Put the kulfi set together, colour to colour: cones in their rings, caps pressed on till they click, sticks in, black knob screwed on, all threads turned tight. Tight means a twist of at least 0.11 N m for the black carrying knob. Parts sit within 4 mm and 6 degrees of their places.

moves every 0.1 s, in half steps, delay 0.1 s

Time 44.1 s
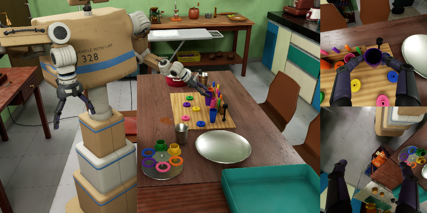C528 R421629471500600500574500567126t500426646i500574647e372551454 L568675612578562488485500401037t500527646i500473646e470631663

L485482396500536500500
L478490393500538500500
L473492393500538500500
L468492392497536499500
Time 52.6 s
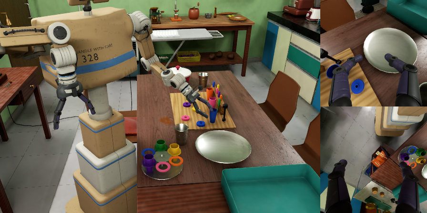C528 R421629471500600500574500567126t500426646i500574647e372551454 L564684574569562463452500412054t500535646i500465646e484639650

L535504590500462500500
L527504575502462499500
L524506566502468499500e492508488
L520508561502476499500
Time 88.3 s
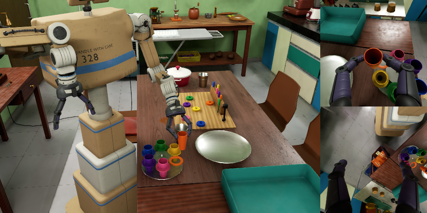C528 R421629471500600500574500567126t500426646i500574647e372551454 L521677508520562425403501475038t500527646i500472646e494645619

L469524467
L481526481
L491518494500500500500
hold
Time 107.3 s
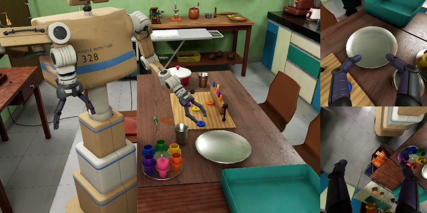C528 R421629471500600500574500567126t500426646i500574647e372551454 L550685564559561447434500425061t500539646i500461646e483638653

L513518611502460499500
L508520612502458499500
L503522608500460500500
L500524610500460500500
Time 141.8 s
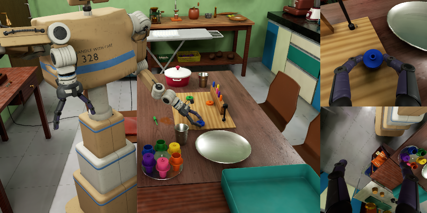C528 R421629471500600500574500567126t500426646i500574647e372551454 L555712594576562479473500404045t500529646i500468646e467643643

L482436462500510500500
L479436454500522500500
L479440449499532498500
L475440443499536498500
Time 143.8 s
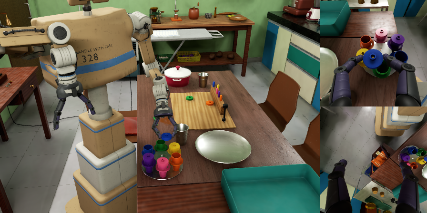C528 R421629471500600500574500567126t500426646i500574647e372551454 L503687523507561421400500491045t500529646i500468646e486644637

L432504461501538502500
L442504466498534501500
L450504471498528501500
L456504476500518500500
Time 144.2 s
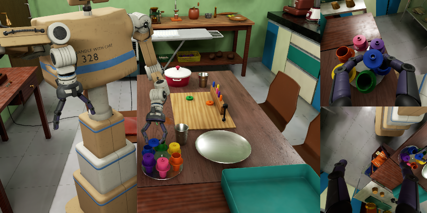C528 R421629471500600500574500567126t500426646i500574647e372551454 L489688515488561422401500516045t500529646i500468646e490645627

L465504482
L477502491
L492500498
hold
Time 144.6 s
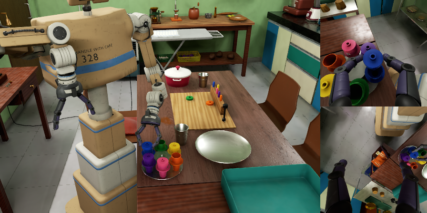C528 R420629471500600500574500567126t500426646i500574647e372551454 L483689511484562423402500521045t500529646i500468646e489646622

hold
hold
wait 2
L502502513
L503506527
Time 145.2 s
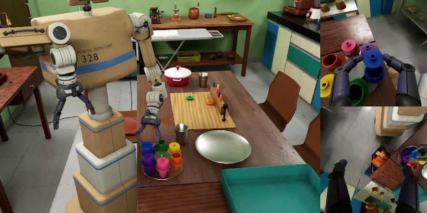C528 R421629471500600500574500567126t500426646i500574647e372551454 L483689511484562423402500521045t500529646i500468646e489646622

L504510531
L505514530
L502514518
L499514510
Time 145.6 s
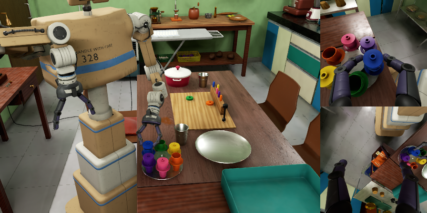C528 R421629471500600500574500567126t500426646i500574647e372551454 L484692517484562423402500521045t500529646i500468646e489646627

L498514504
L499514503
L500514500
L499512503
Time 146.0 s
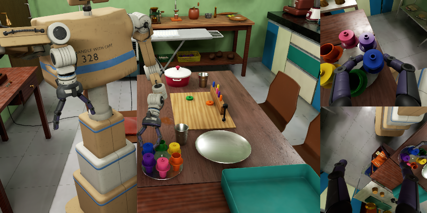C528 R421629471500600500574500567126t500426646i500574647e372551454 L483696517484562423402500521045t500529646i500468646e488646627

L499506503
L499502503
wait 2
Lt500493498i500511498
Lt500501500i500501500
Lt500502500i500498500
Lt500504500i500496500
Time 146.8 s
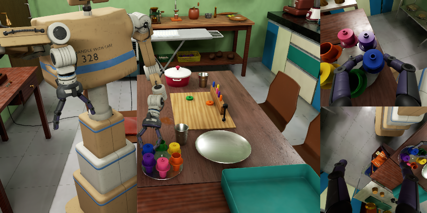C528 R421629471500600500574500567126t500426646i500574647e372551454 L483697517484561423402500521047t500531646i500467646e488646627

hold
Lt500502500
L499490503t500502500i500500501
L499476503i500501500
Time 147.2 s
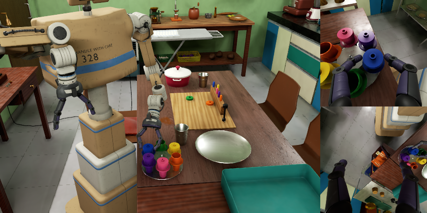C528 R421629471500600500574500567126t500426646i500574647e372551454 L483697517484562423402500521053t500534646i500464646e488646627

L512468500i500501500
L531466496
L544474495
L543486496
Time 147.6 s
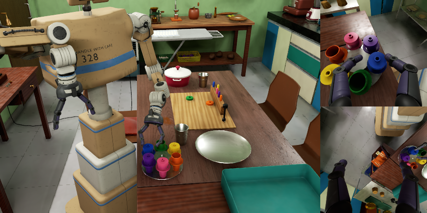C528 R420629471500600500574500567126t500426646i500574647e372551454 L487691517484562423402500521053t500535646i500465646e490645627

L529500498
L513512501
L502518503
L498516504
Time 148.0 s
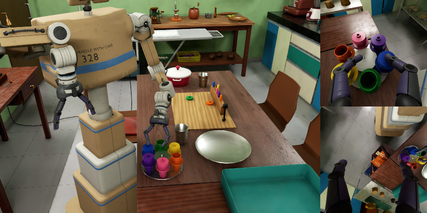C528 R421629471500600500574500567126t500426646i500574647e372551454 L493692516484561423402500521053t500535646i500465646e494645625

L499520506t500501501
L499524506502500499500t500502501
L499526506
L499528506t500503501
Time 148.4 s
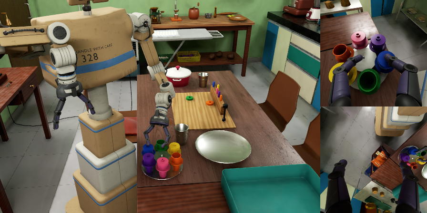C528 R420629471500600500574500567126t500426646i500574647e372551454 L493693516482560422402498521052t500534645i500465646e494644625

L499528506t500503502
Lt500503502
L497528507t500503502
Lt500503502
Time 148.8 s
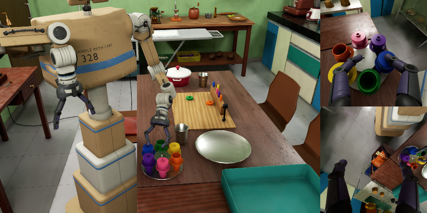C528 R421629471500600500574500567126t500426646i500574647e372551454 L493693516481559422402496521053t500535645i500465646e495644625

Lt500504502
Lt500504503
L497530507
L495532508
L495534508
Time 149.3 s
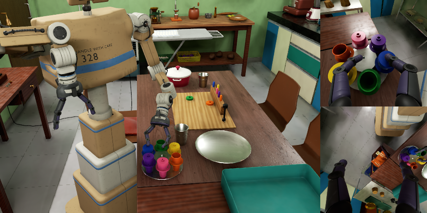C528 R421629471500600500574500567126t500426646i500574647e372551454 L493693516481559422402496521054t500536646i500465646e495644625

L495536508
hold
hold
L495518508e496502505
L501500509t500508501i500496500e501500509
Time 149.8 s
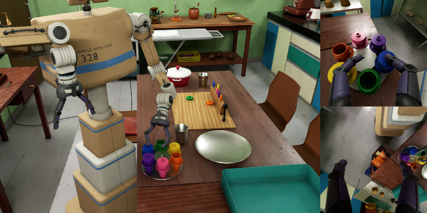C528 R420629471500600500574500567126t500426646i500574647e372551454 L493693516480559421402495521054t500535646i500465646e495644625

L519478514502498489500e513494516
L539458523502494492500t500508500
L553456530501482494500t500502499
L561472532499470496500t500497499
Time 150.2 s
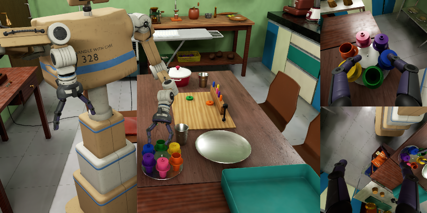C528 R421629471500600500574500567126t500426646i500574647e372551454 L497689518484562423402498519064t500543647i500462646e498643628

L572486537499462498500
L583492544499462498500
L590494551499460498500t500498500
L589494556500460500500
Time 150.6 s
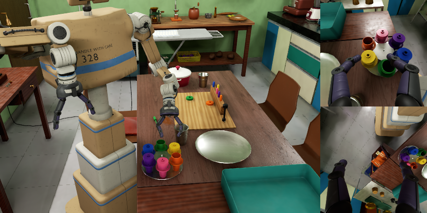C528 R420629471500600500574500567126t500426646i500574647e372551454 L512685526503562421400499495062t500540646i500461646e496642636

L586494563500460500500
L585494569499460498500
L581494574499460498500
L578496576502460499500
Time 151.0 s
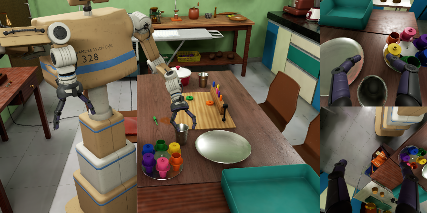C528 R421629471500600500574500567126t500426646i500574647e372551454 L531684538525562425405499468061t500539646i500461646e493640645

L572500582502460499500e483488533
L566502583500462500500
L562504588499460498500
L556506590502460499500
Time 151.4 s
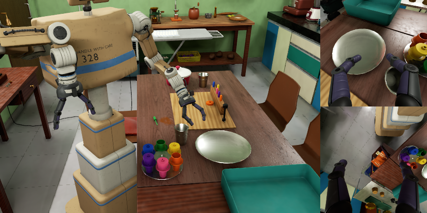C528 R421629471500600500574500567126t500426646i500574647e372551454 L547684555544562435418499443061t500539646i500461646e489637652

L550510592502460499500
L547512594502460499500
L540514598500460500500
L535514601500462500500
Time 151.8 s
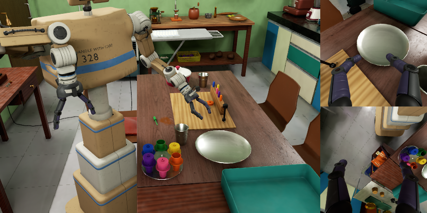C528 R421629471500600500574500567126t500426646i500574647e372551454 L559687574561562450437500423061t500539646i500461646e482636656

L528516601502462499500e468496509
L523514605502460499500e468498506
L517514606502458499500e466498503
L512514607502460499500
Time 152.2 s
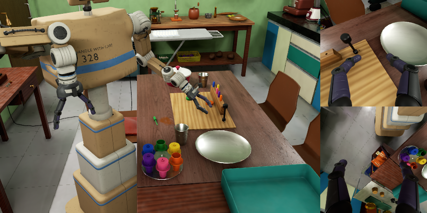C528 R421629471500600500574500567126t500426646i500574647e372551454 L566690596572562468460500409061t500539646i500461646e476635659

L507514605502460499500
L502514606499460498500
L495514606500460500500
L488512603502460499500
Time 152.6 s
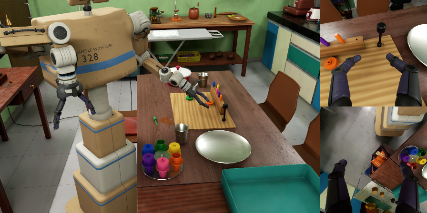C528 R421629471500600500574500567126t500426646i500574647e372551454 L568693618578562489487500401061t500539646i500461646e469634659

L483514602502460499500
L477514603502460499500e474500493
L472512600500462500500
L468514597500462500500
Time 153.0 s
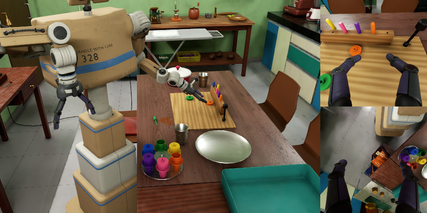C528 R421629471500600500574500567126t500426646i500574647e372551454 L565696640578562511515500401061t500539646i500461646e462634658

L463514593500460500500
L460514588503460501500
L461510576503462501500e488510482
L467508562502464499500
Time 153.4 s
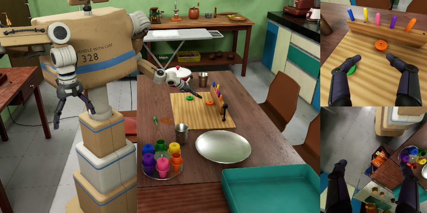C528 R421629471500600500574500567126t500426646i500574647e372551454 L557700660572562532541500409061t500539646i500461646e457635655

L468510554500468500500
L472510549500476500500
L476512544500486500500
L481514534
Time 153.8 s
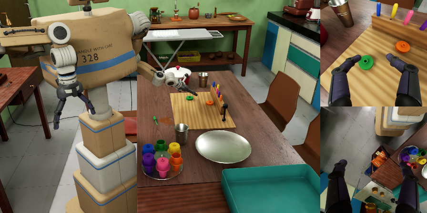C528 R421629471500600500574500567126t500426646i500574647e372551454 L551702672563562547560500420061t500539646i500461646e455636652

L489508519
hold
hold
L500498500
hold
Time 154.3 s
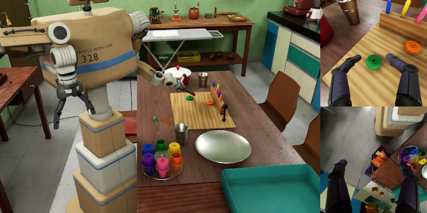C528 R421629471500600500574500567126t500426646i500574647e372551454 L548704677562562549562500421061t500539646i500461646e454636652

hold
L499508503
L499522503
L499532503
L498536501e519510492
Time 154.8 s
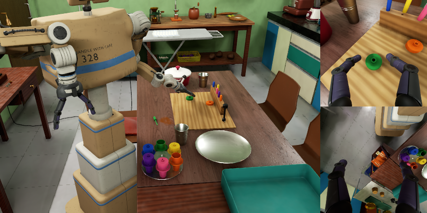C528 R421629471500600500574500567126t500426646i500574647e372551454 L548707677562562549562500421061t500539646i500461646e455636651

L498534501
L498524501t500495500i500505500
L498514501
L497506502t500495500i500505500
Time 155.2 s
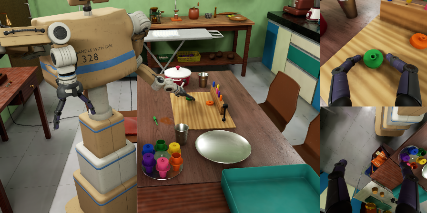C528 R421629471500600500574500567126t500426646i500574647e372551454 L549714677562562549562500421057t500537646i500463646e459638650

Lt500495500i500505500
L497502502t500495500i500505500
Lt500494499i500505500
Lt500494499i500505500
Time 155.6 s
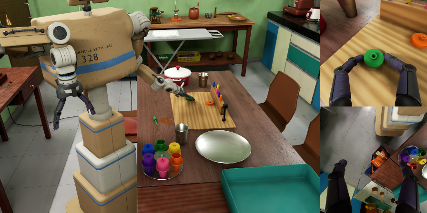C528 R421629471500600500574500567126t500426646i500574647e372551454 L549714677562561549562499421049t500534647i500468647e459639649

Li500505500
L498502501i500507499
Lt500490498i500514497
Lt500486496i500521494
Li500520494
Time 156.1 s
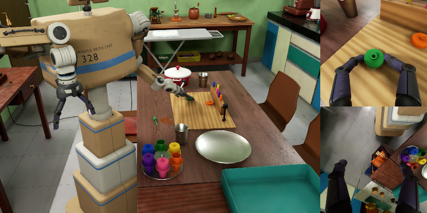C528 R421629471500600500574500567126t500426646i500574647e372551454 L549714677562561549562500421045t500532646i500470647e459639649

Lt500485496i500520494
L498500501t500486497
L501488494
L506474484
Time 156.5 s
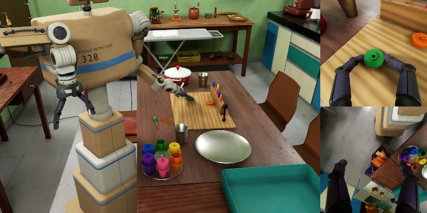C528 R421629471500600500574500567126t500426646i500574647e372551454 L549714677562562549562500421044t500531646i500471646e459639649

L518464465500504500500
L526464448500510500500
L529470443500522500500
L529476443500532500500e504488521
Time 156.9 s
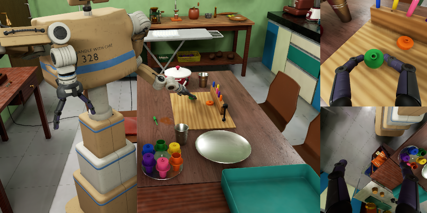C528 R421629471500600500574500567126t500426646i500574647e372551454 L553707668564562546558500419044t500531646i500471646e458639649

L533480433500536500500e509488525
L536478424499536498500e515494519
L536478412499536498500e518498512
L534476406500536500500e521498510
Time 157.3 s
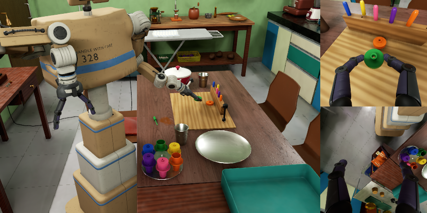C528 R421629471500600500574500567126t500426646i500574647e372551454 L560703653573562528536500407044t500531646i500471646e460637653

L528476400500536500500
L524474398499536498500
L517474398499536498500
L512476397500538500500
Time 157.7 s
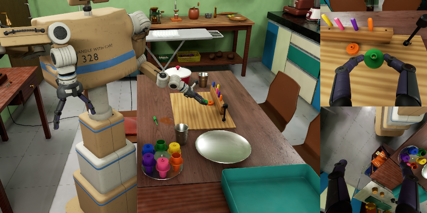C528 R421629471500600500574500567126t500426646i500574647e372551454 L566699632578561509511500401044t500531646i500471646e464637653

L504476397498538501500e528500506
L500476397498536501500e529500505
L494474396498536501500e526502500
L487474396499536498500e524502496
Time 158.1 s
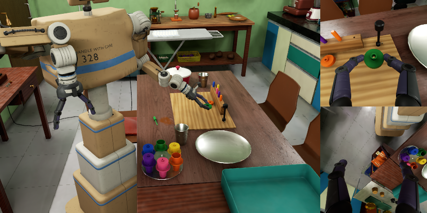C528 R421629471500600500574500567126t500426646i500574647e372551454 L567694609578562489485501401044t500531646i500471646e469638654

L481476398499536498500
L474476398500536500500
L470474398498536501500
L463476403498536501500
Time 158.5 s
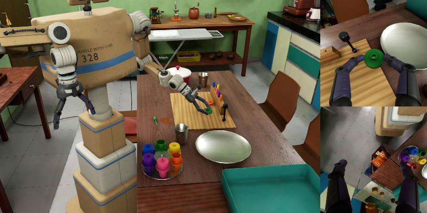C528 R421629471500600500574500567126t500426646i500574647e372551454 L563690587573562470461501408044t500531646i500471646e473639652

L457474401498538501500
L452476407500536500500e527504490
L446476409500536500500
L441476412497536499500
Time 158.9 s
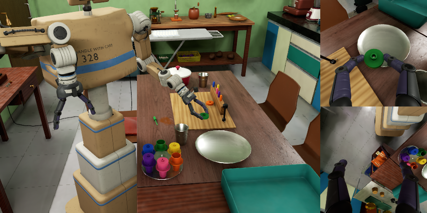C528 R421629471500600500574500567126t500426646i500574647e372551454 L554685567563562453439501421044t500531646i500471646e477640650

L437476414498536501500
L432478418498536501500
L425482422500536500500
L420490425500538500500e520508480
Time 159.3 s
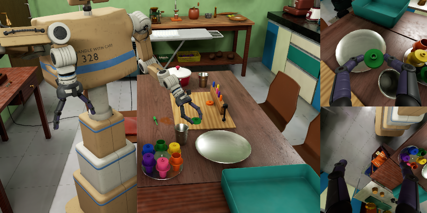C528 R421629471500600500574500567126t500426646i500574647e372551454 L541681549549562439422500438044t500531646i500471646e481641646

L415498429498538501500e519508478
L414506437498538501500e514508477
L411512444498536501500e508506476
L415516450498536501500
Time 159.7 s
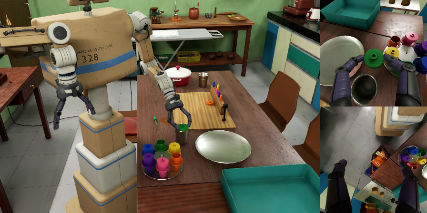C528 R421629471500600500574500567126t500426646i500574647e372551454 L523682534531562428408501461044t500531646i500471646e483643642

L425518458498538501500
L435518466500538500500
L444516472500528500500
L446516473500518500500
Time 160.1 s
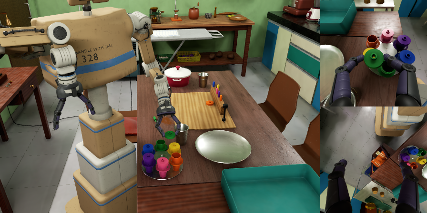C528 R421629471500600500574500567126t500426646i500574647e372551454 L508686526512562422401501485044t500531646i500471646e486644637

L454514477
L463514484
L478508493
hold
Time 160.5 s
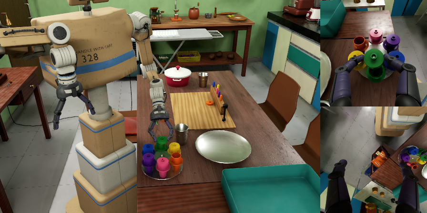C528 R420629471500600500574500567126t500426646i500574647e372551454 L499689521508562422401501490044t500531646i500471646e483645633

hold
hold
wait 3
L500500514
L497504525
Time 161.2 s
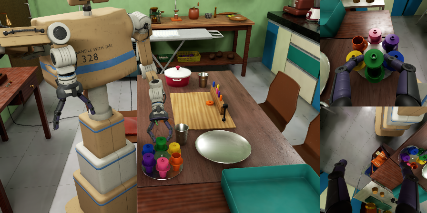C528 R421629471500600500574500567126t500426646i500574647e372551454 L499689521508562422401501490044t500531646i500471646e482646633

L497510533
L498514530
L499514520
L498514508
